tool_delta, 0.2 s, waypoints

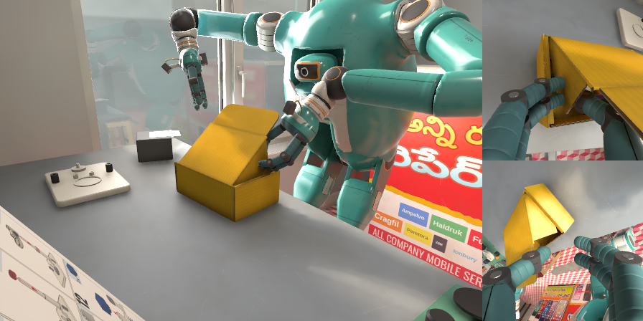R -116 137 911, 22 89 -40, -1 42 91, 28, tips 0 -23 145, 12 22 147, -12 22 147. L 52 237 684, -68 71 -18, -55 -32 77, 0, tips 0 12 145, 12 -5 146, -12 -4 146. Base. Camera 344, 0 32 95, 100 0 0

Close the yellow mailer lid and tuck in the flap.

R497477497497505528540t500479500i500521500m500521500 L500500501500500500500t500493497i500505498m500503499 B500500500
